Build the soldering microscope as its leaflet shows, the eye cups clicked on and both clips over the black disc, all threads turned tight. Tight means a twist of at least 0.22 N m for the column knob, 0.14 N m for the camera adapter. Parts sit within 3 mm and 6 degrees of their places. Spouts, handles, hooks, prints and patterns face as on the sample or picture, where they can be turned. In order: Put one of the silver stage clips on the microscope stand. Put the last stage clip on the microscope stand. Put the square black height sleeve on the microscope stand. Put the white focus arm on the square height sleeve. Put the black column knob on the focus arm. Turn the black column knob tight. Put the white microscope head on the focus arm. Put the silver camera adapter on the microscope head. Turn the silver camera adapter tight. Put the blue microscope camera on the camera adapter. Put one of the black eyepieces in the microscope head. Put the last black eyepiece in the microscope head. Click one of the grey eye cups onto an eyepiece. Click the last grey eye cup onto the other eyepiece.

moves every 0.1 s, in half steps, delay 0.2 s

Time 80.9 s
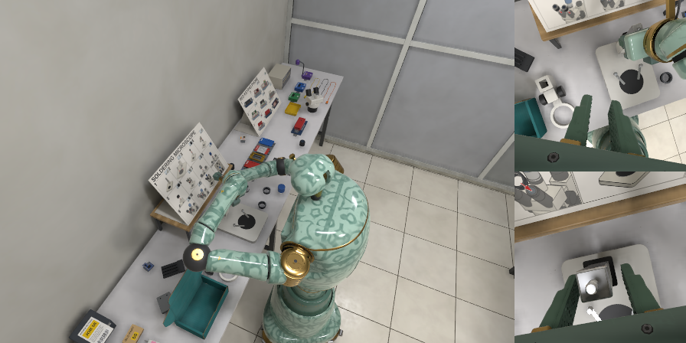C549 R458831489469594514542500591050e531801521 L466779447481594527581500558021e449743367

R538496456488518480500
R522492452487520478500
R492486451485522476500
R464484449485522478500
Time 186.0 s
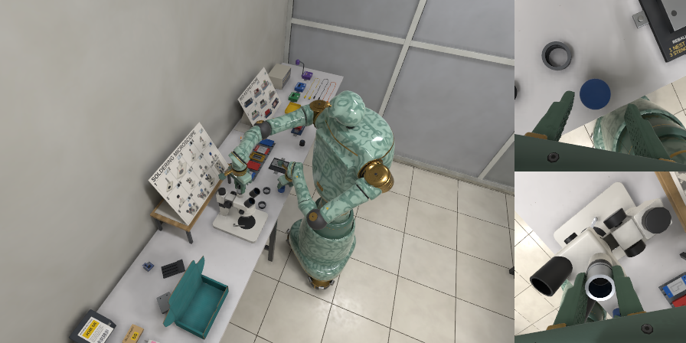C549 R479798479499600499441500581030e505762544 L536849527482594531587500549061e565802441

R500500500498610498500
R502500500498610500500
R502500500496610500500
R502500498496610500500
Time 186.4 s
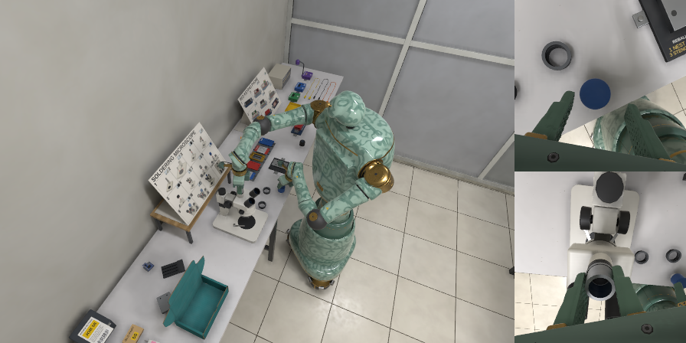C549 R479798479499600500519500598030e505756546 L536849527482594531587500549061e565802441

R500500498496610500500
R500500498496610500500
R500500498496608500500
R500502500496608500500
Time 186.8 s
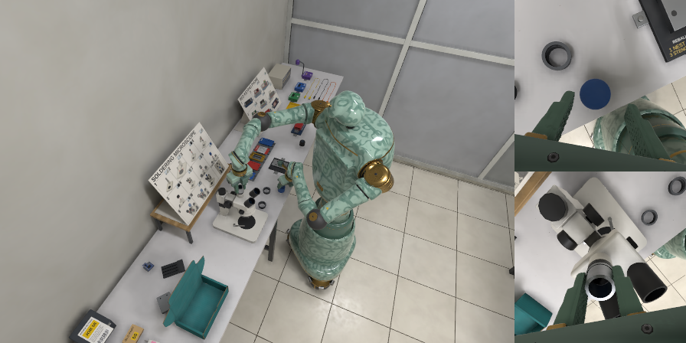C549 R479798479500600500586500551030e504751547 L536849527482594531587500549061e565802441

R500502500498608500500
R500502500498610500500
R500502500498610500500
R500502500498610500500
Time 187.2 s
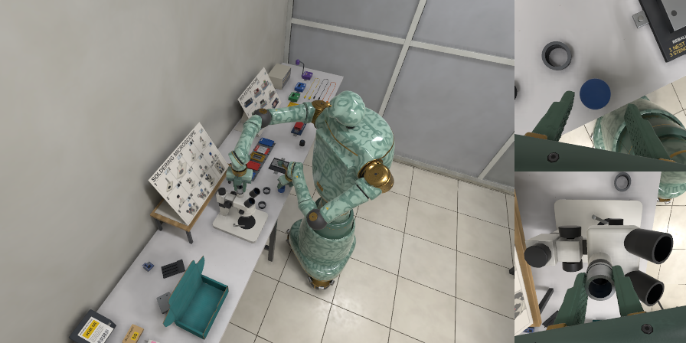C549 R479798479500600500596500471030e505746547 L536849527482594531587500549061e565802441

R500502500498610500500
R500502500498608500500
R500502500498608500500e509468495
R500502500498610500500
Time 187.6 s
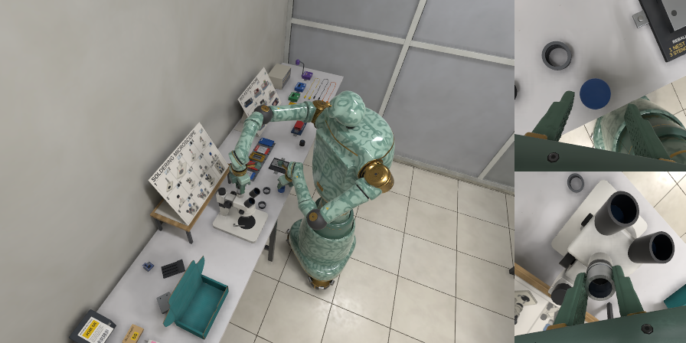C549 R479798479500600500543500410030e506740547 L536849527482594531587500549061e565802441

R500502500498610500500e506482497
R500502500498606500500
R500502500498592500500
R500502500498570500500
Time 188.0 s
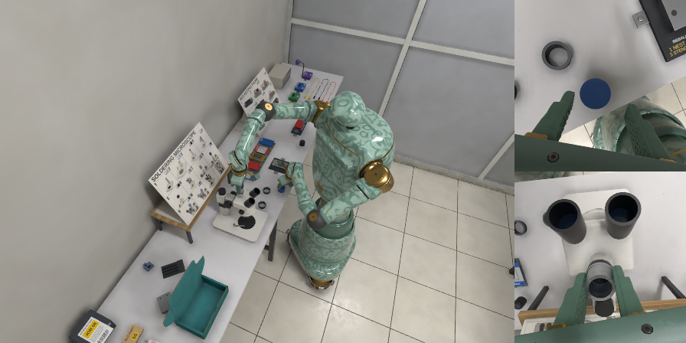C549 R479798479500600500462500408030e508735545 L536849527482594531587500549061e565802441

R500502500498538500500
R500502500498512502500
hold
hold
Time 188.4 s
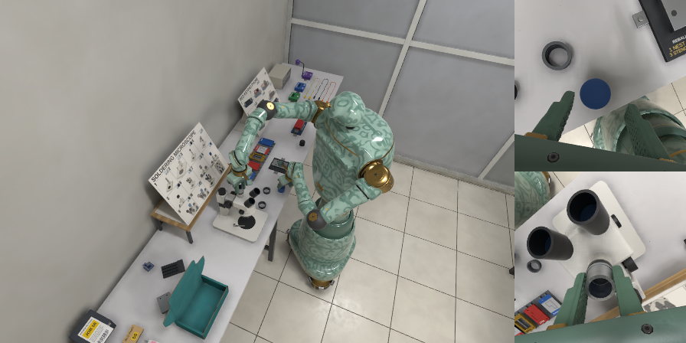C549 R479798479500600500427500432030e509732544 L536849527482594531587500549061e565802441

R500500500500500500500
hold
hold
hold
R500500500500500500500
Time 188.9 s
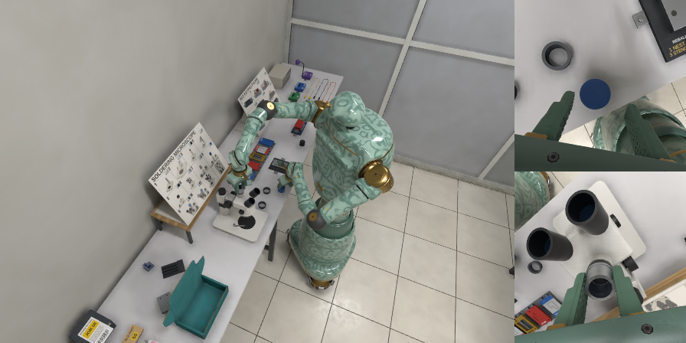C549 R479798479500600500426500433030e510732544 L536849527482594531587500549061e565802441

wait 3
R500500500500500500512
hold
R502500500498496500500
R502498500498468502500
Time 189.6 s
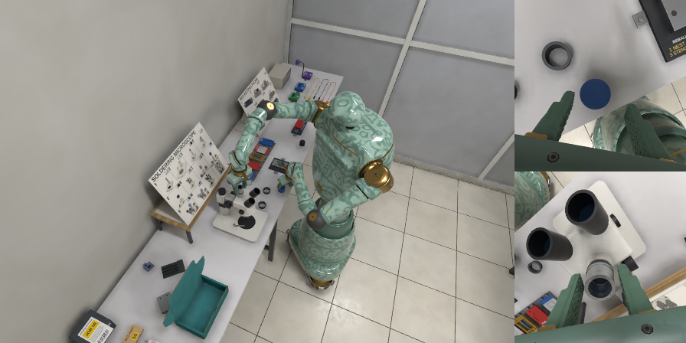C549 R479798479500600500426500433042e510732544 L536849527482594531587500549061e565802441

R502498500500426502500e484528514
R500500500500398500500
R500500500500392500500
R500498502502392502500
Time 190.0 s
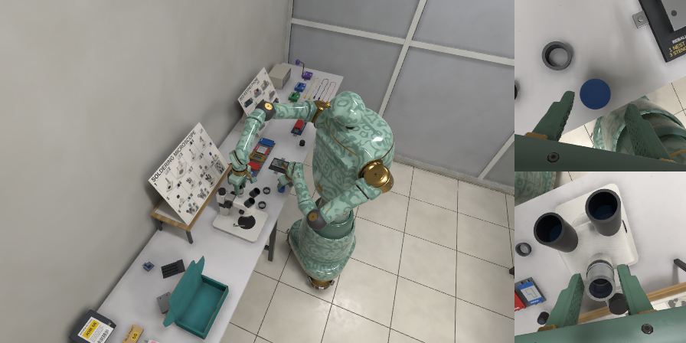C549 R479798479499600499456499410042e508734546 L536849527482594531587500549061e565802441

R502498500502392502500
R502500500502392500500
R500500500502392500500
R500500500500390500500
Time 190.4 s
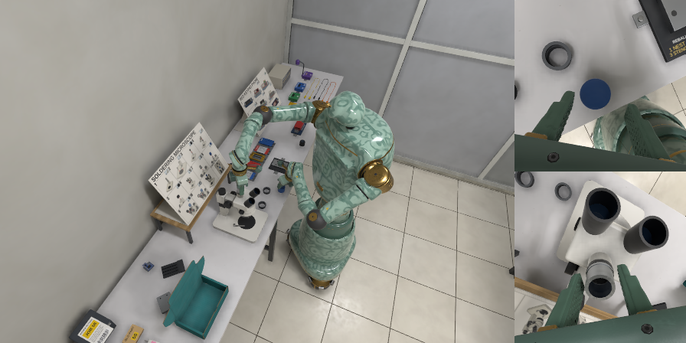C549 R479798479499600499536499407042e506741547 L536849527482594531587500549061e565802441

R500500500500392502500
R502500500502392502500
R502498500502392502500
R502498500502392500500
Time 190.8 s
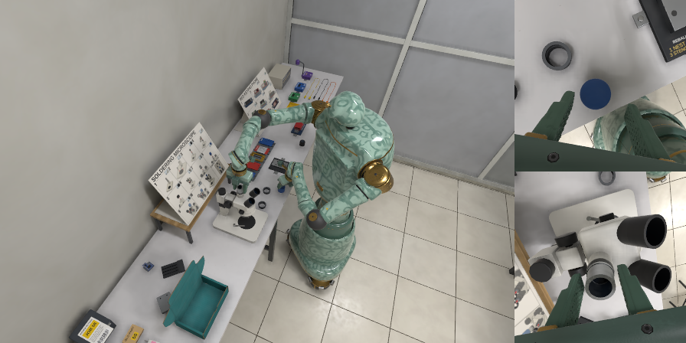C549 R479798479499600499593500464042e504748548 L536849527482594531587500549061e565802441

R500500500502392500500
R500500500502390502500
R502500500500392502500
R502498500500392502500e500518500
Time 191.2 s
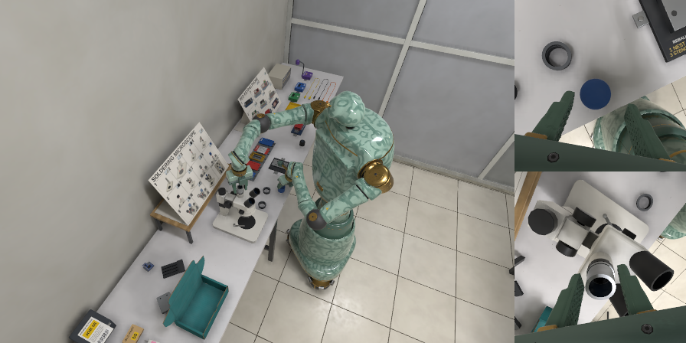C549 R479798479500600499589500545042e504753547 L536849527482594531587500549061e565802441

R500498500502392502500
R502500498502392502500
R502500498502392500500
R500500500502392502500
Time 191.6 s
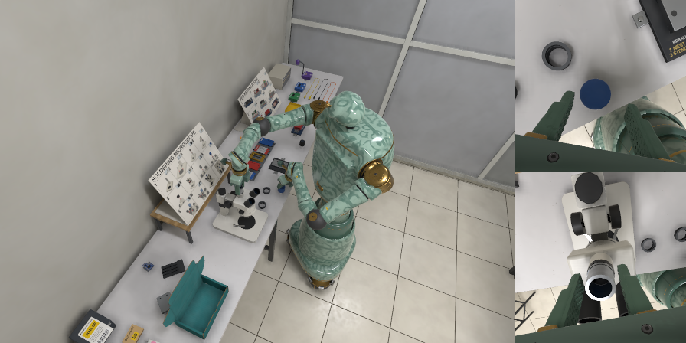C549 R479798479500600499527501596042e504758546 L536849527482594531587500549061e565802441

R500498502502392502500
R502498500502392502500
R502500500502392500500
R500500500502404500500e505512495
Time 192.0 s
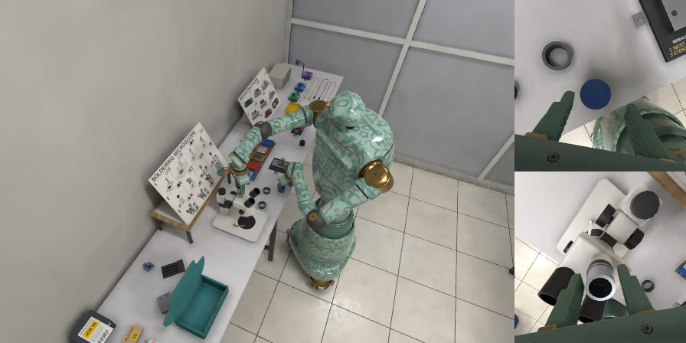C549 R479798479499600499447500585042e505763544 L536849527482594531587500549061e565802441

R500500500500420500500
R502498500500450500500e500500502
R502498500500480502460
R500498500500496502460
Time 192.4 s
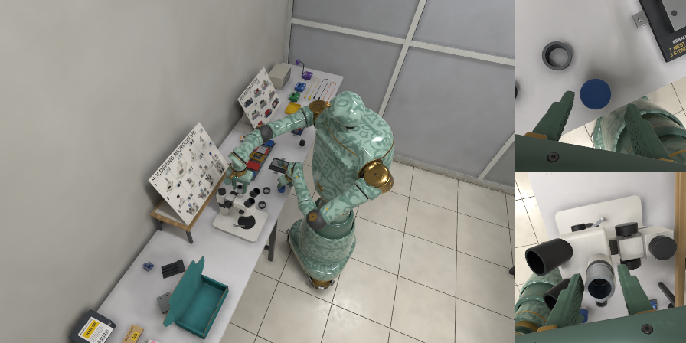C549 R479798479500600499406500534042e506766542 L536849527482594531587500549061e565802441

R500500500500500500470
hold
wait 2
R500500500500546500500
R500500500498592500500
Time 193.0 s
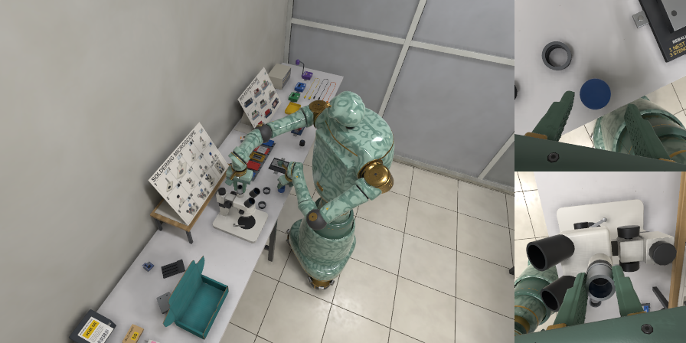C549 R479798479500600499404500529030e506766543 L536849527482594531587500549061e565802441

R502500500498608500500
R502500500498608498500
R502500500498608498500
R502500500498610498500
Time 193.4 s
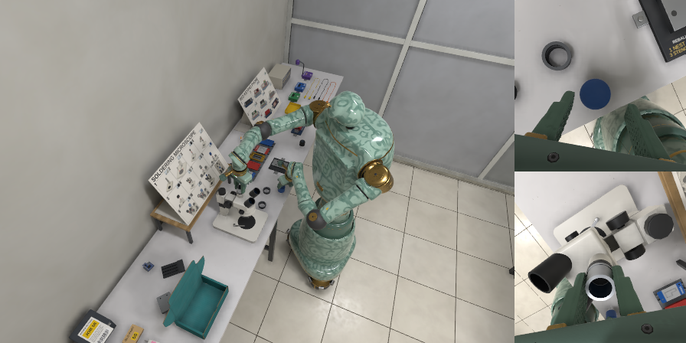C549 R479798479499600499434500575030e505762545 L536849527482594531587500549061e565802441

R502500500498610498500
R502500498498610498500
R502500498496606500500
R502500498496608500500
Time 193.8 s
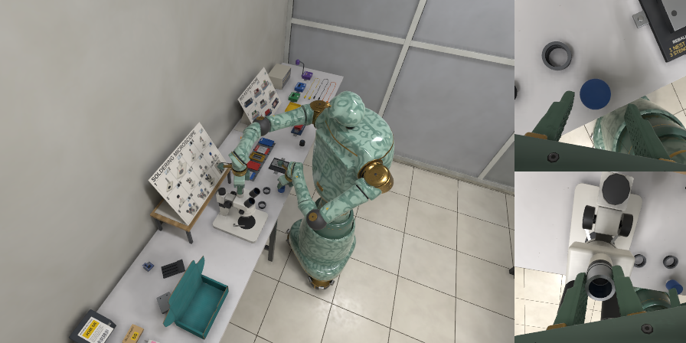C549 R479798479499600500512500599030e504756546 L536849527482594531587500549061e565802441

R502500498496608500500
R502500498496608500500
R502500498496608500500
R502500498496608500500
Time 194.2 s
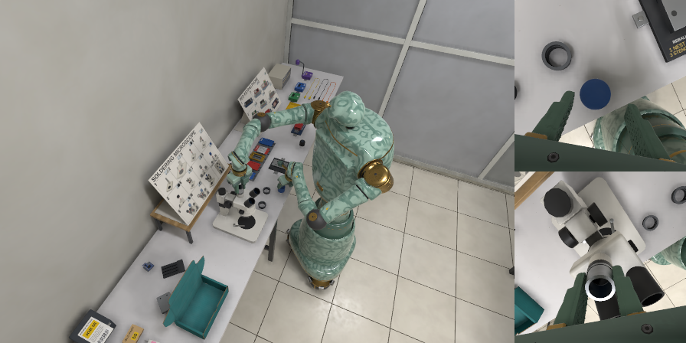C549 R479798479499600500581500559030e504751547 L536849527482594531587500549061e565802441

R500500498498608500500
R500500498498608500500
R500500498498610500500
R500500498498608500500
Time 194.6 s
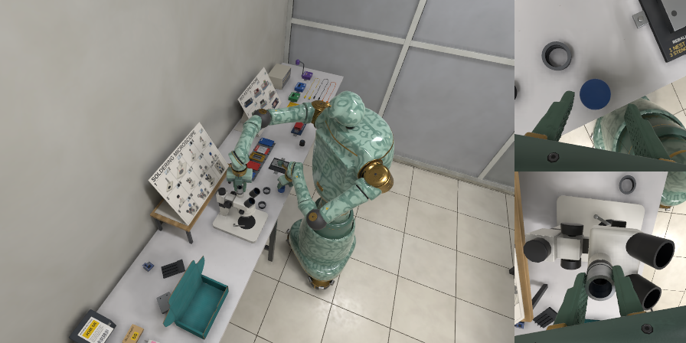C549 R479798479500600500598500481030e505746547 L536849527482594531587500549061e565802441

R500500498498608500500
R500500500498610500500
R500500500498610500500
R500500500498608500500e509470495
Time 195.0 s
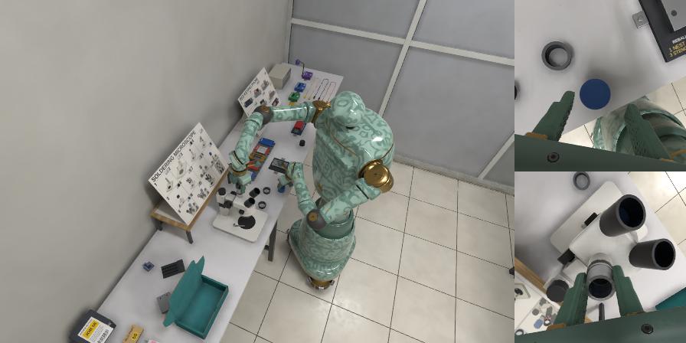C549 R479798479500600500552500415030e506740547 L536849527482594531587500549061e565802441

R500500500498608500500
R500500500498606500500e504488499
R500500500498590500500
R500500500498570500500
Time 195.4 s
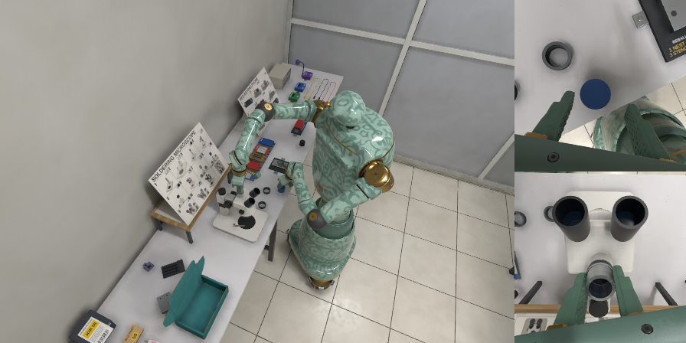C549 R479798479500600500472500404030e508734545 L536849527482594531587500549061e565802441

R500500500498538502500
R500500502498512502500
hold
hold
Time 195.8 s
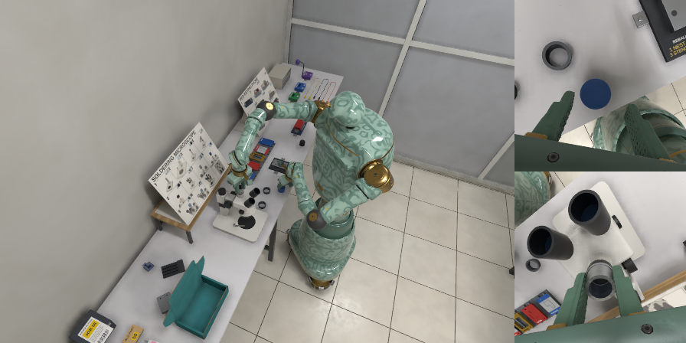C549 R479798479500600500428500431030e509733545 L536849527482594531587500549061e565802441

R500500500498500500512
hold
hold
hold
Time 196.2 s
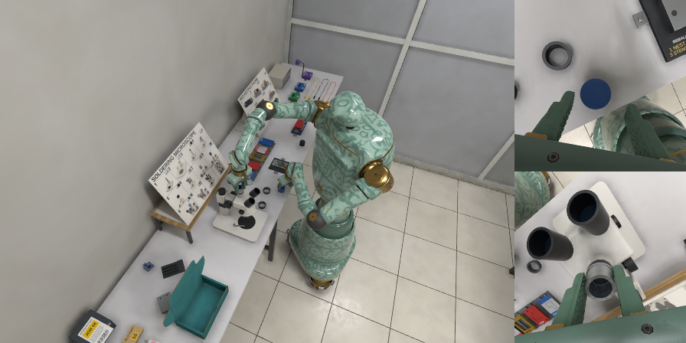C549 R479798479500600500427500432042e509733545 L536849527482594531587500549061e565802441

R502498500500472502500
R502498500500426502500
R500498500502394502500
R500500500502384500500
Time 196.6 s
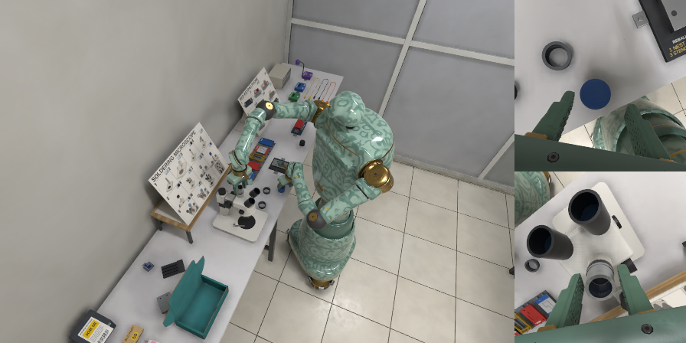C549 R479798479500600499433499426042e508733545 L536849527482594531587500549061e565802441

R500500500502386500500
R500500500500384502500
R502498500500384502500e493520505
R502498500502382500500
